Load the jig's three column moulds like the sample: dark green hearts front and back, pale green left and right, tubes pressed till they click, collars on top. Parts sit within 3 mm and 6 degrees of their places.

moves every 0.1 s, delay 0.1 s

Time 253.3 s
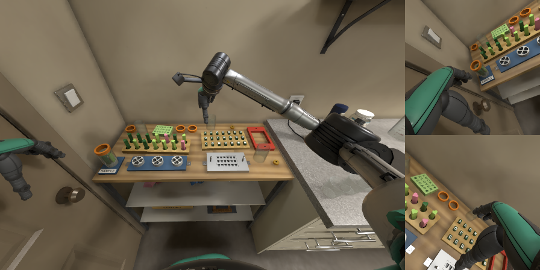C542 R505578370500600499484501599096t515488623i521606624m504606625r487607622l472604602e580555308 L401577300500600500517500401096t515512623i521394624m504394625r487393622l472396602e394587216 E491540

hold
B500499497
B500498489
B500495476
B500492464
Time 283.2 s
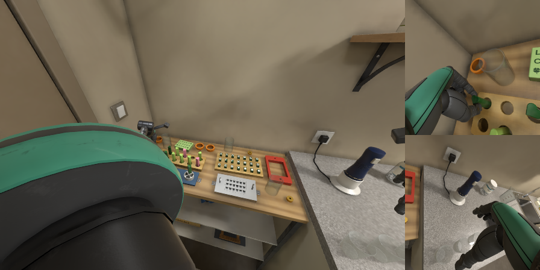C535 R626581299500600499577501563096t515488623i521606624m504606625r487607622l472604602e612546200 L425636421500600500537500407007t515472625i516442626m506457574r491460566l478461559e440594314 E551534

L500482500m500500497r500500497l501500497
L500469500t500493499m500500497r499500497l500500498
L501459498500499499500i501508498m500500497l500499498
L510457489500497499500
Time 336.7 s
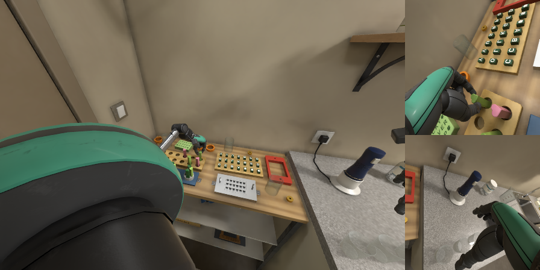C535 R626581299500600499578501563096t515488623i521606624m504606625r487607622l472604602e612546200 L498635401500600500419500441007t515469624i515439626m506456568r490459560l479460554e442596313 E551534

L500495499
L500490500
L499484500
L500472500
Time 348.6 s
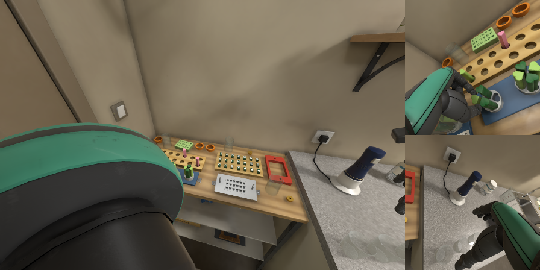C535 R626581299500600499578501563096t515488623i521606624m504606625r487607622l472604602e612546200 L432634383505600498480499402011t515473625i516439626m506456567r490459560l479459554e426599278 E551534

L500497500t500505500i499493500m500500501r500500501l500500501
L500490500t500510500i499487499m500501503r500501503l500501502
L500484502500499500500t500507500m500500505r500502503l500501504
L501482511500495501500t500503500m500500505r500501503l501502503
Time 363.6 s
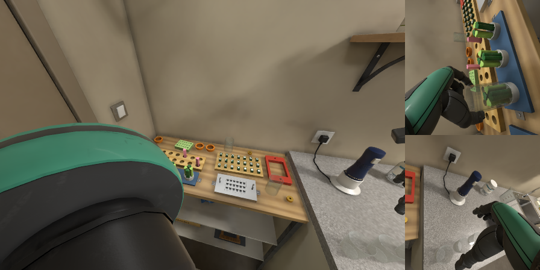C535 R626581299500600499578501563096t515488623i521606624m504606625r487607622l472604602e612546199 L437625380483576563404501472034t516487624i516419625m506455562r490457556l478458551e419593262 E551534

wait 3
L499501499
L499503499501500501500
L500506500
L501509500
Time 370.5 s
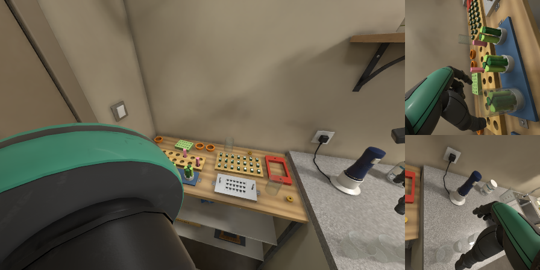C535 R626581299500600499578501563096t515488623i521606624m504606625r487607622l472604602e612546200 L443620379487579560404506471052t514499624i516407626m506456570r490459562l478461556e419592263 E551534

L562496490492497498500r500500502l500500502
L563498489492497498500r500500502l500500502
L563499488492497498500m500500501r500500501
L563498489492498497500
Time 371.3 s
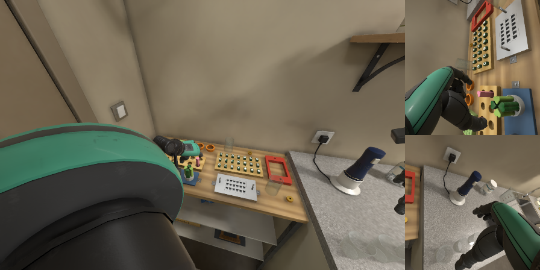C535 R626581299500600499578501563096t515488623i521606624m504606625r487607622l472604602e612546200 L494619369487591540408504462052t515499624i515407626m506456574r490459566l478461559e433603280 E551534

L562499488493498497500
L562499488492497497500
L562499489492497497500e545511524
L562499489492498497500e548509520
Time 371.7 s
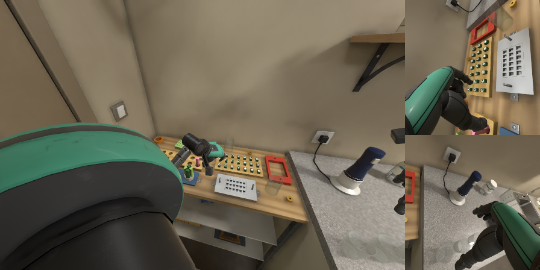C535 R626581299500600499578501563096t515488623i521606624m504606625r487607622l472604602e612546200 L520619364489595529409503458052t515499624i515407626m506456574r490459566l478461559e449608292 E551534

L563499489492498496500
L563499489493497496500
L562499488493497497500
L562499488493498497500e545494514
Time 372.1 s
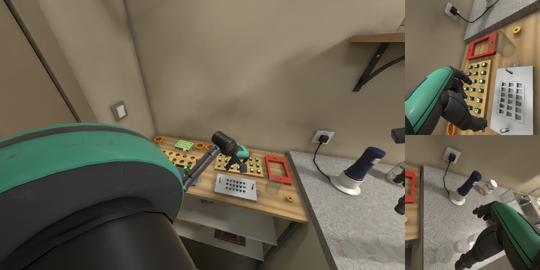C535 R626581299500600499578501563096t515488623i521606624m504606625r487607622l472604602e612546199 L547619360492598518411502454052t515499624i515407626m506456574r490459566l478461559e470609298 E551534

L562499489493498496500e540490517
L562500489493497496500e535486520
L560504489492497496500e532484520
L555510490493498496500e529484516
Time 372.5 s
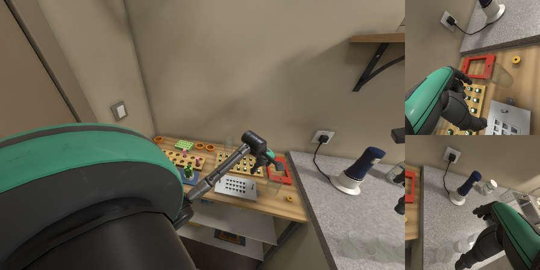C535 R626581299500600499578501563096t515488623i521606624m504606625r487607622l472604602e612546200 L573619355496600508413500451052t515499624i515407626m506456574r490459566l478461559e486603307 E551534

L537518493494498496500e516490510
L520523496496499497500e502496506
L506517499498499498500e496499503
hold
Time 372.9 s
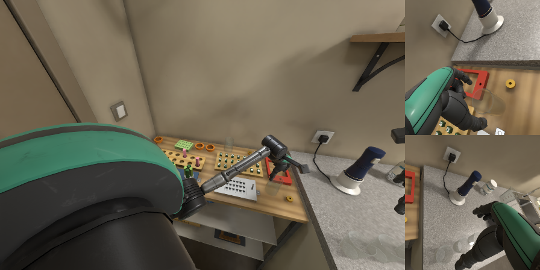C535 R626581299500600499577501563096t515488623i521606624m504606625r487607622l472604602e611546200 L587626352499600501414499449052t515499624i515407626m506456574r490459566l478461559e490600310 E551534

hold
hold
L499511500499500499500t500495501i500501500
L498520499t500493501i500504500
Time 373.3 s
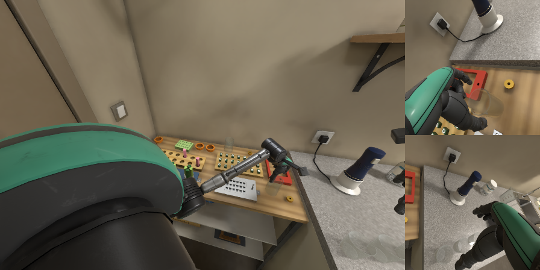C535 R626581299500600499577501563096t515488623i521606624m504606625r487607622l472604602e612546200 L587627352500600500414500448052t515499624i515407626m506456574r490459566l478461559e490601309 E551534

L498520499t500494500
L499511500500501500500i500504500
Lt500497500i500504500
L499501500t500496500i500504500
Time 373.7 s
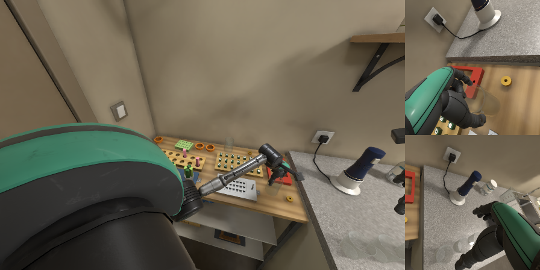C535 R626581299500600499578501563096t515488623i521606624m504606625r487607622l472604602e612546199 L586634352500600499414500449043t515492624i515412626m506456574r490459566l478461559e488602308 E551534

Lt500496500i500504500
L500500500t500497500i500504500
Lt500497500i500504500
Lt500501500i500504500
L500499500t500495500i500505500
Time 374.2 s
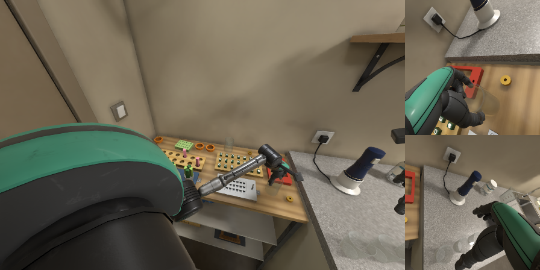C535 R626581299500600499578501563096t515488623i521606624m504606625r487607622l472604602e612546199 L586634352500600499414500449037t515490624i515418626m506456574r490459566l478461559e488602308 E551534

L500496500t501483498i501516498m500500497r500500498l501500498
L500490500t502472495i502525495r500500497
L500482500t502471494i503527494m500500497r500500497l501500497
L500468500t502469493i503530493m500500497r500500497
L498456500m500500497r500500497l501500498
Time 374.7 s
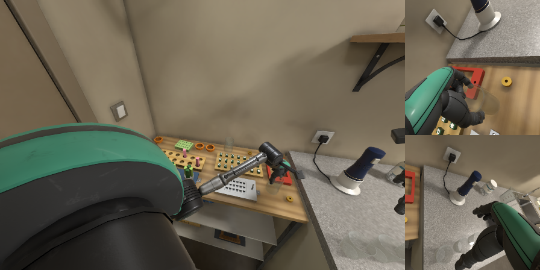C535 R626581299500600499577501563096t515488623i521606624m504606625r487607622l472604602e612546199 L586629352500600499414500449034t515487624i515419625m506456571r490460563l479461557e489601310 E551534

L489448502m500500497r500500497l500500498
L477450504m500500497r500500497l500500498
L460465508
L445484511m500500497r500499497l500499498
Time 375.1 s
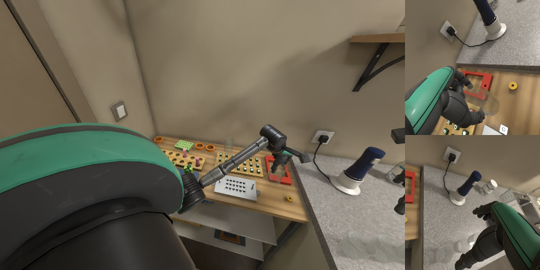C535 R626581299499600499577501563096t515488623i521606624m504606625r487607622l472604602e611546200 L580609353501600500414501449034t515487624i513419625m506456567r490460559l479461554e486599314 E551534

L437496512
L436500512t501470493m500500497l500499498
L436501512
L437501512500500501500i505530493m500499498r499499499l500499499
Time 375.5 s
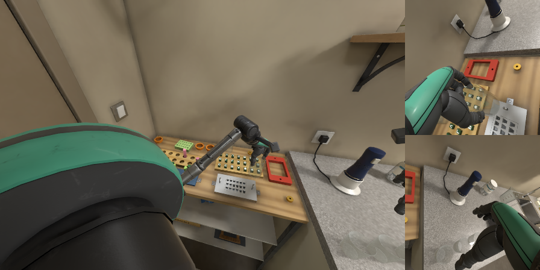C535 R626581299500600499577501563096t515488623i521606624m504606625r487607622l472604602e612546199 L555607358501600500414501449034t515487624i513420625m506456564r490459557l478459552e466602313 E551534

L437501512e455502487
L437501512e459501483
L436501512e461500481
L436500512e464498480
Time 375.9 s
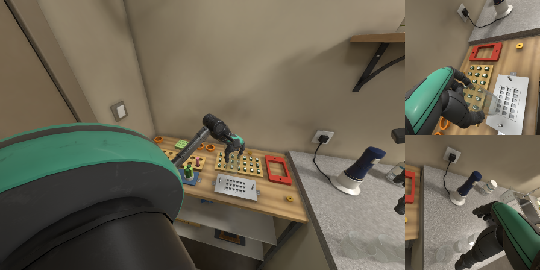C535 R626581299499600499577501563096t515488623i521606624m504606625r487607622l472604602e612546199 L529607362501600500414501449034t514487624i515419625m506455562r490458556l478459551e448602307 E551534

L436500512e469498480
L437500513
L437501513500499501500
L436501512
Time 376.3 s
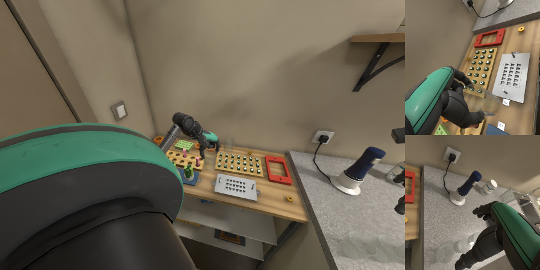C535 R626581299500600499577501563096t515488623i521606624m504606625r487607622l472604602e612546200 L503607367501600500414501449034t514487624i515419625m506455562r490458556l478459551e437601298 E551534

L436501512500500501500
L436501512
L437501512
L442503512
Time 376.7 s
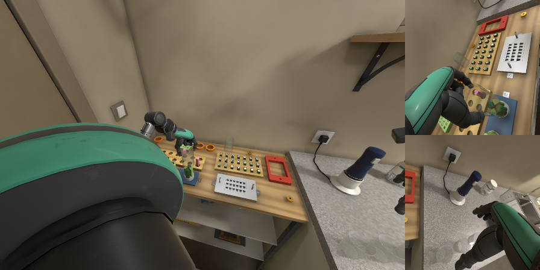C535 R626581299500600499577501563096t515488623i521606624m504606625r487607622l472604602e612546200 L477607372501600500414501449034t514487624i515419625m506455562r490458556l478459551e430599293 E551534

L455508509
L470512506
L485509503
hold
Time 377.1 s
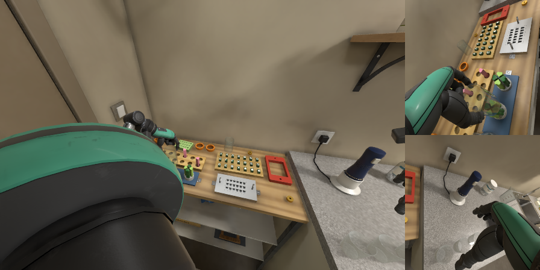C535 R626581299500600499577501563096t515488623i521606624m504606625r487607622l472604602e612546199 L460611375501600500414501449034t514487624i515419625m506455562r490458556l478459551e428598291 E551534

hold
hold
L501501500
L501502500499500500500
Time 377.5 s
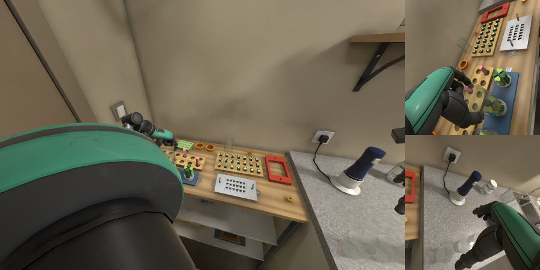C535 R626581299500600499578501563096t515488623i521606624m504606625r487607622l472604602e612546200 L460611375501600500414501449034t514487624i515419625m506455562r490458556l478459551e428598291 E551534

L501506500
L500509500
L500512499
L500514499
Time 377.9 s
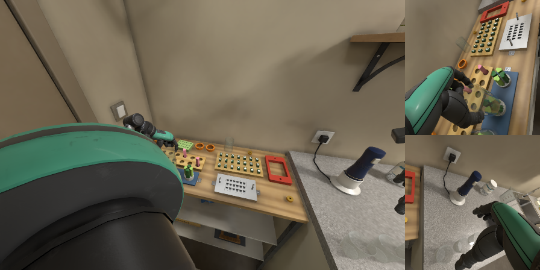C535 R626581299500600499577501563096t515488623i521606624m504606625r487607622l472604602e612546199 L460614375501600499414500449034t514487624i515419625m506455562r490458556l478459551e428599290 E551534

L500517500
L500519500
L500519500
L500516500t503470493r500499499
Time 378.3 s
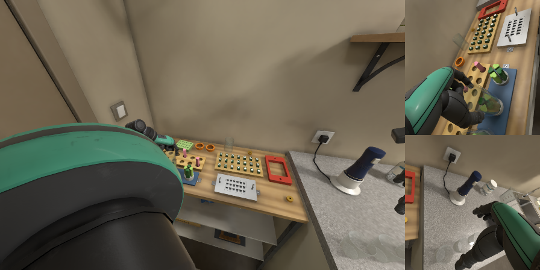C535 R626581299500600499577501563096t515488623i521606624m504606625r487607622l472604602e612546200 L460621375501600499414500449034t514487624i515419625m506455562r490458556l478459551e429600287 E551534

L500508500
hold
hold
hold
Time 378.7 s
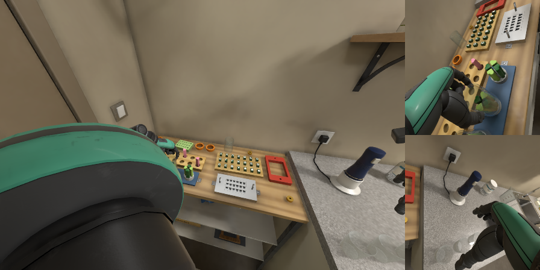C535 R626581299500600499577501563096t515488623i521606624m504606625r487607622l472604602e612546200 L460625375501600499414500449034t515487624i515419625m506455562r490457556l478459551e430600287 E551534

L500500500
L500501500
L500502500501500499500
L500503500
L500505500
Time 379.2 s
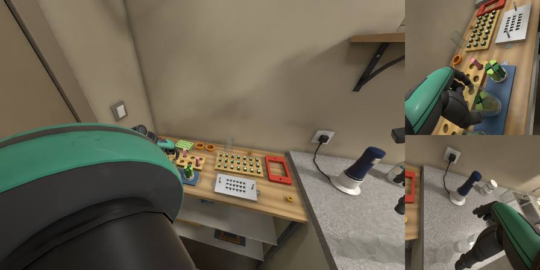C535 R626581299500600499577501563096t515488623i521606624m504606625r487607622l472604602e612546199 L460626375501600500414501449034t515487624i515419625m506455562r490457556l478459551e430601286 E551534

L500508500
L500510500
L500511500
L500511500
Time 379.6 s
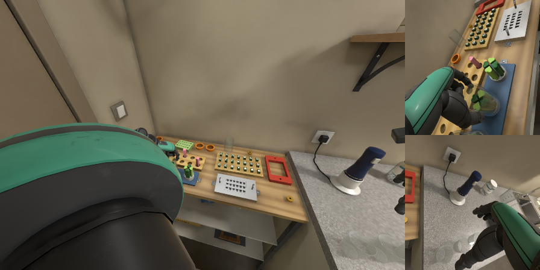C535 R626581299500600499577501563096t515488623i521606624m504606625r487607622l472604602e612546199 L460630375501600500414501449034t515487624i515419625m506455562r490457556l478459551e431601285 E551534

L500511500
L500510499
L499514499
L499519500
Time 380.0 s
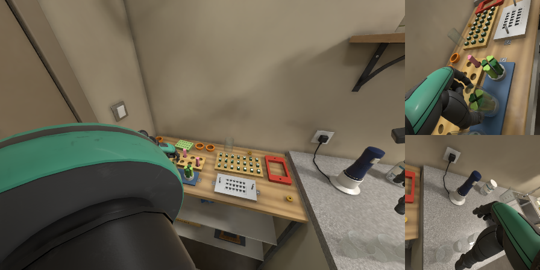C534 R626581300500600500578501563096t515488623i521606624m504606625r487607622l472604602e611546200 L460632376501600501414502449034t514487624i515420625m506455562r490457556l478459551e431602286 E551534

L499519500
L499519499
L498513499
L498504500
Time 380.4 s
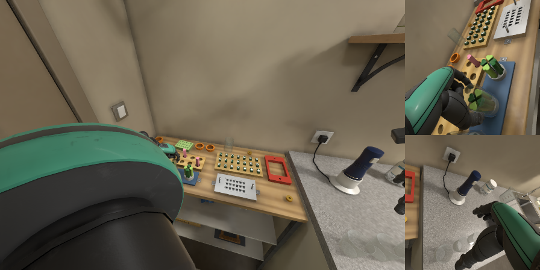C534 R626581300500600500577501563096t515488623i521606624m504606625r487607622l472604602e611546201 L460632377501600502414502449035t514488624i515421625m506455562r490457556l478459551e431602286 E551534

L499499500e502501500
L499497500
L499496499
hold
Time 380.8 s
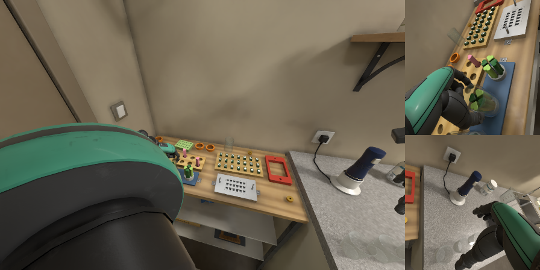C535 R626581299500600499578501563096t515488623i521606624m504606625r487607622l472604602e612546199 L460631375502600500414501449035t515488624i515420625m506455562r490457556l478459551e432602284 E551534

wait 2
L500498499t501477496i502522496
L500500499t500492500i500508500
Lt500501500i500499500
Lt500501500i500499500
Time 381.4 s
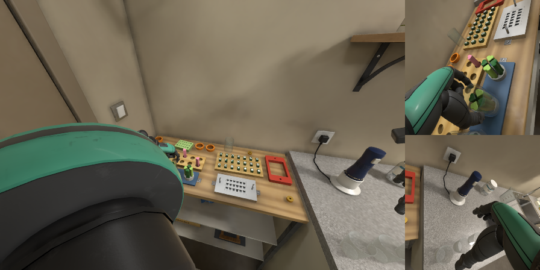C535 R626581299500600499577501563096t515488623i521606624m504606625r487607622l472604602e612546200 L460631375502600500414502449037t514489624i515419625m506455562r490457556l478459551e432602285 E551534

Lt500501500i500499500
L500497500t500502500i500499500
L500488500t500506500i500495500m500500502r500501501l500501501
L501479501t500510500i500489500m500501506r500501502l501502503
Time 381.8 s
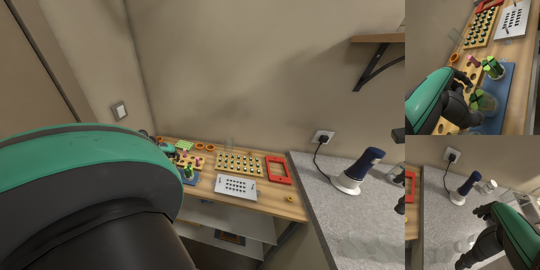C535 R626581299500600499577501563096t515488623i521606624m504606625r487607622l472604602e612546199 L460629375501600500414501449041t514492624i515416625m506455563r490458556l478459551e431602285 E551534

L509476505501500501500t501508500i500491500m500502507r500502506l501502505
L521478512503501502500t501504500i500496500m500501507r500501504
L537486521507503504500m500500506
L549493528510504505500r500500505l500500502
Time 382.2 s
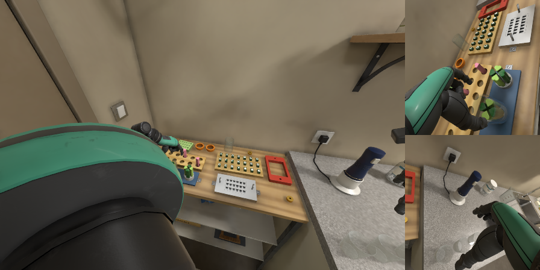C534 R626581299500600499578501563096t515488623i521606624m504606625r487607622l472604602e612546200 L468621381498600505413501450052t515499624i515407625m506457572r490459561l479461556e432600292 E551534

L555498531511505506500
L555499532511505506500l500500502
L555500532512505505500m500500501
L555500531512504504500r500500501l501500502e526498529
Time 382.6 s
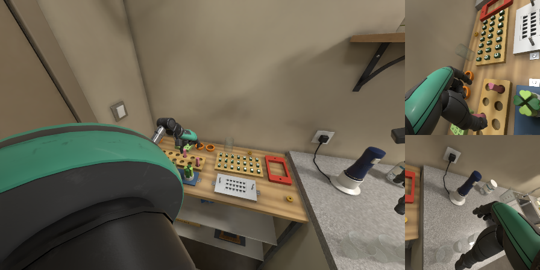C535 R626581299500600499578501563096t515488623i521606624m504606625r487607622l472604602e612546199 L490620394490597520410500456052t515499624i515407625m506457574r490460565l478461558e438599305 E551534

L555501531512504504500e530497528
L556500531513505505500e532495528
L556500532513505505500e534493527
L555501532513505504500e538493524
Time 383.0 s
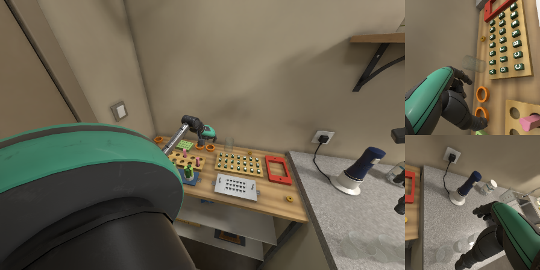C535 R626581299500600499578501563096t515488623i521606624m504606625r487607622l472604602e612546200 L513620408485592537407500462052t515499624i515407625m506457574r490460566l479461560e451596317 E551534

L555501532513505504500
L555501531513505503500
L554504530512505503500
L550508528512505503500
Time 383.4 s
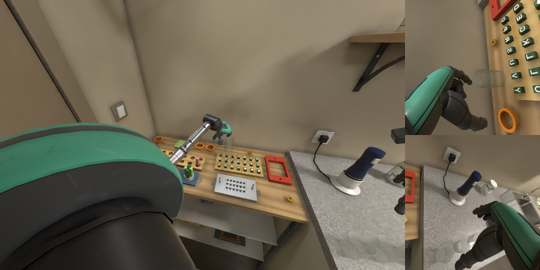C535 R626581299500600499578501563096t515488623i521606624m504606625r487607622l472604602e612546200 L534621422482584552405500468052t515499624i515407625m506457574r490460566l479461560e469592326 E551534

L537515520510504503500
L521521510508503502500
L508516503
L502507500
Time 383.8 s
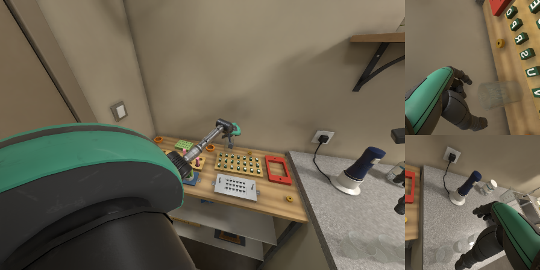C535 R626581299500600499577501563096t515488623i521606624m504606625r487607622l472604602e611546199 L545627428482577561404499472052t515499624i515407625m506457574r490460566l479461560e479589327 E551534

hold
hold
L500503498t500496500i500503500
L500507496t500494500i500505500
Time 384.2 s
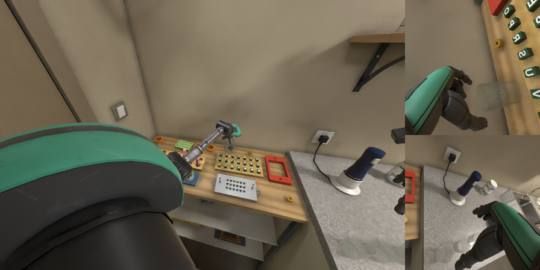C535 R626581299500600499577501563096t515488623i521606624m504606625r487607622l472604602e612546200 L545628428482577562404500472051t515498624i515408625m506457574r490460566l479461560e479590327 E551534

L500513497t500494500i500505500
L500517498t500494500i500505500
L500514499t500495500i500505500
L500508500t500495500i500505500
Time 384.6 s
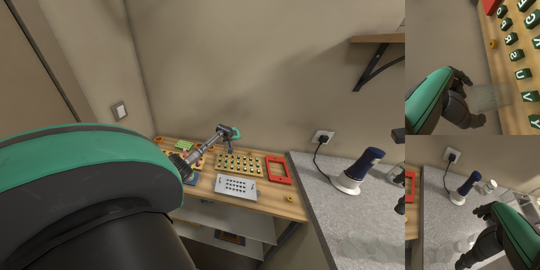C535 R626581299500600499578501563096t515488623i521606624m504606625r487607622l472604602e612546199 L545634427482577561404500472040t515491624i515415625m506457574r490460566l479461560e479591326 E551534

Lt500496500i500505500
Lt500496500i500505500
hold
Lt501486499i501515499m500500497r500500498l500500498
L500499500t502475496i503525496r500500497
L500497500t502471495i503528494m500500497r500500497l501500497
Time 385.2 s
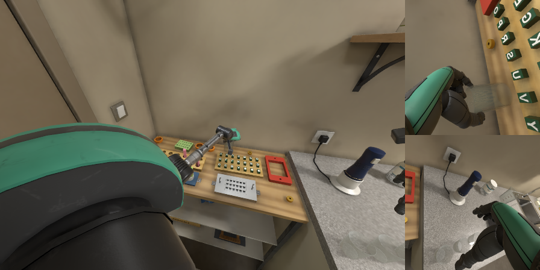C535 R626581299500600499578501563096t515488623i521606624m504606625r487607622l472604602e612546199 L545634427482577562404500472035t515488624i515420625m506457573r490460565l479461558e480591326 E551534

L499490500t502469494i503529493m500500497r500500497
L499482500m500500497r500500497l501499498
L500469499m500500497r500500497l500500498
L500459498500498500500t503469493m500500497r500500497l500500498
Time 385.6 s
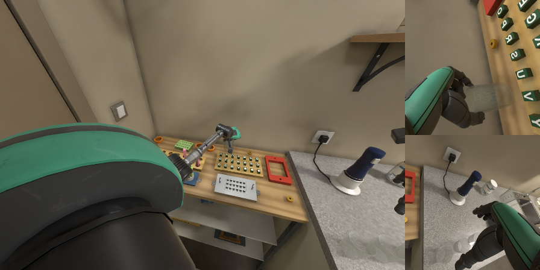C535 R626581299500600499578501563096t515488623i521606624m504606625r487607622l472604602e612546199 L545630427482577562404500472034t515488624i515420625m506457569r490460562l479460555e478590326 E551534

L496451495500490500500
L489451489500482500500i503529493m500500497r500499497l500499498
L477464477500477500500e496513488
L464481466500475500500m500499497r500499498l500499498
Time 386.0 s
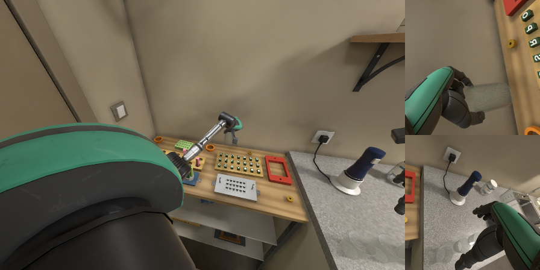C535 R626581299500600499577501563096t515488623i521606624m504606625r487607622l472604602e612546199 L542610424472577558410500457034t515487624i515420625m506457565r490459558l479460553e477591325 E551534

L457493460500474500500
L456497459500474500500r500499499l500499499
L456500460499475501500
L456501459499475501500
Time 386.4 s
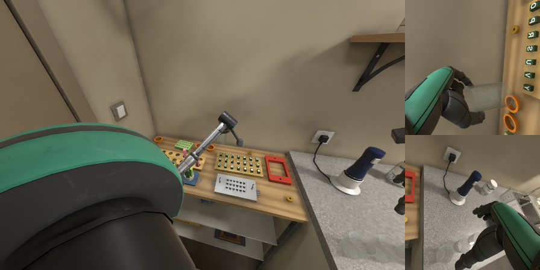C535 R626581299500600499577501563096t515488623i521606624m504606625r487607622l472604602e612546200 L524607407455577545431501428034t515487624i516420625m506456563r490458557l478459551e469600315 E551534

L456501460499474501500m500499499r499499499
L456501459499474501500
L455500460499475501500
L455501459499475501500
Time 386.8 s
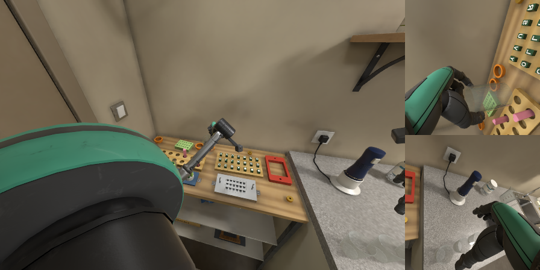C535 R626581299500600499577501563096t515488623i521606624m504606625r487607622l472604602e612546199 L505607390442577526460501408035t515487624i516420625m506455562r490457556l478459551e463606306 E551534

L456502461499475501500
L459503463499476501500e500511470
L468508472499480501500e509512469
L479512481499486501500e507508476
